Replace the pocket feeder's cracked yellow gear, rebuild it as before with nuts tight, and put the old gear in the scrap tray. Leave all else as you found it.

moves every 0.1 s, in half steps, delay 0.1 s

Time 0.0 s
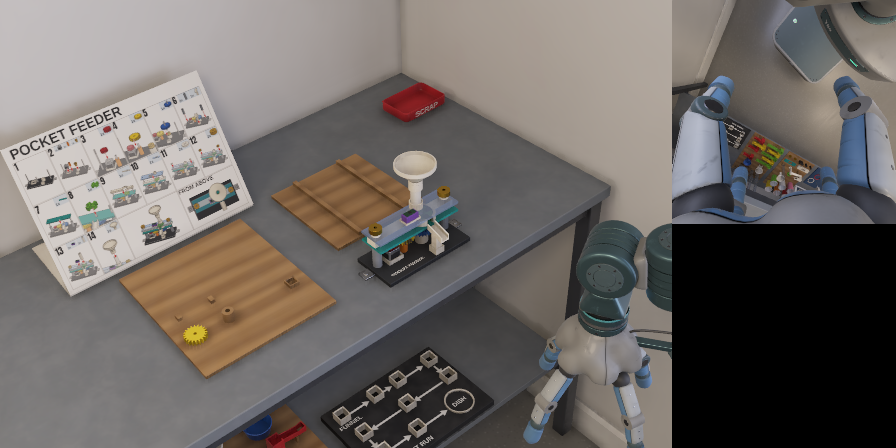C537 R565735458500600500410500456160t500407658i593500658m500593658r407500658e630669426

hold
R500496500
R500484500e500484500
R500468500e500466500
R500454500e500456500
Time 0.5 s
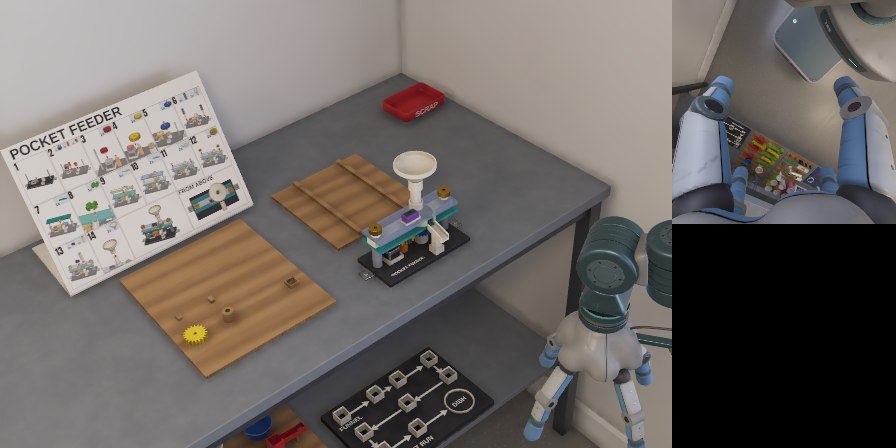C537 R565734458500600500410500456160t500407658i593500658m500593658r407500658e630668426

R500448500e500456500
R500450500e500458500
R500456500e500458500
R500458500e500458500
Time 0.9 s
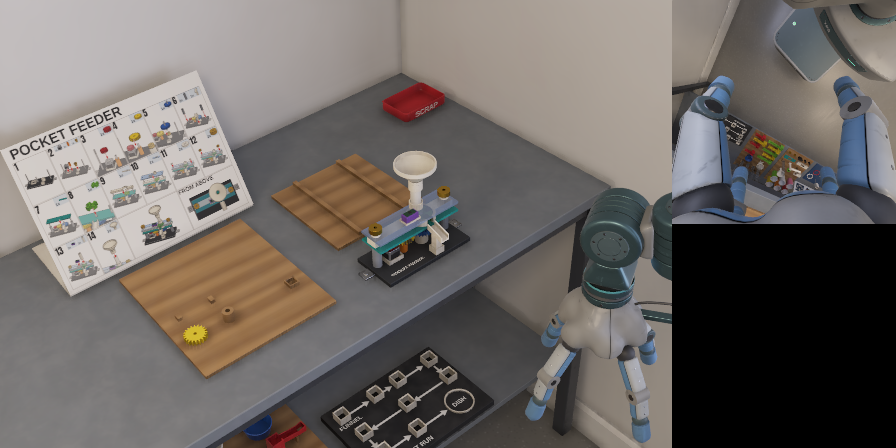C537 R565722458500600500410500456160t500407658i593500658m500593658r407500658e630659426

R500460500e500458500
R500458500e500458500
R500460500e500458500
R500468500e500458500
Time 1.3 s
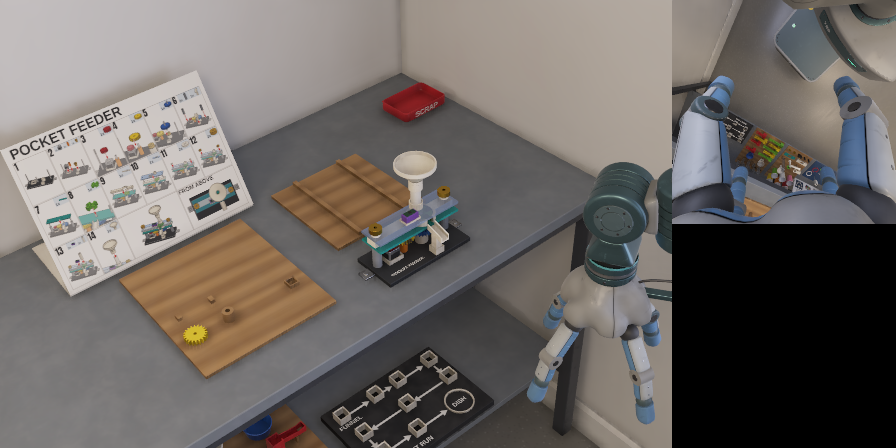C537 R565713458500600500410500456160t500407658i593500658m500593658r407500658e630650426

Re500472500
R500496500
hold
hold
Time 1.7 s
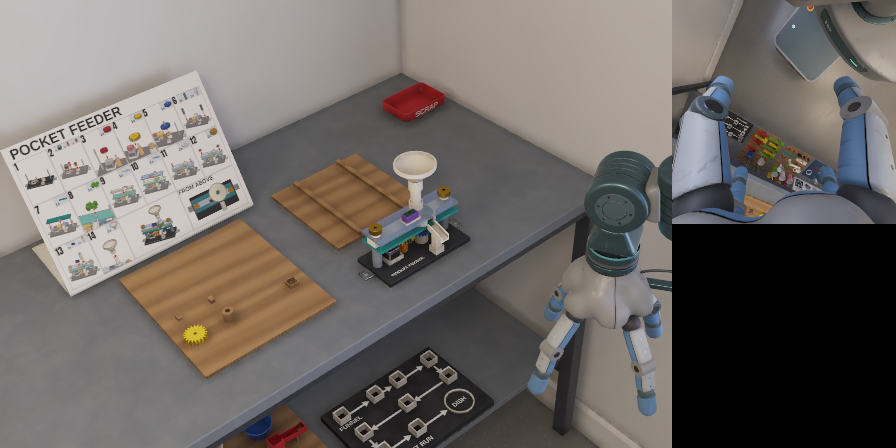C537 R565710458500600500410500456160t500407658i593500658m500593658r407500658e630644426

hold
R495506515500512500500t500503500i497500500m500497500r503500500
R490514531500528500500t500512500i488500500m500488500r512500500
R483522546500552500500
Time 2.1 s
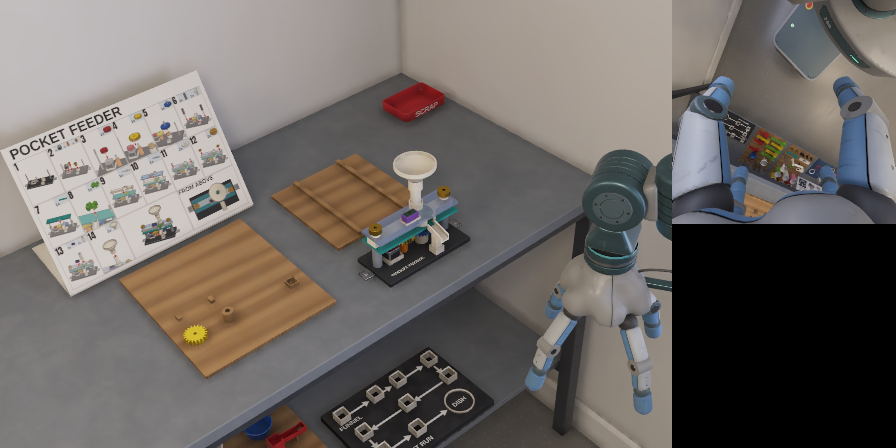C537 R564711460500600500407500462160t500409658i591500658m500591658r409500658e629644426

R479528557500570500500t500511499i489500499m500489499r511500499
R478532562500578500500t500511499i490500499m500490499r510500499
R477530560502576500500t500512500i489500500m500489500r511500500
R483522548502558502500t500513500i488500500m500488500r512500500
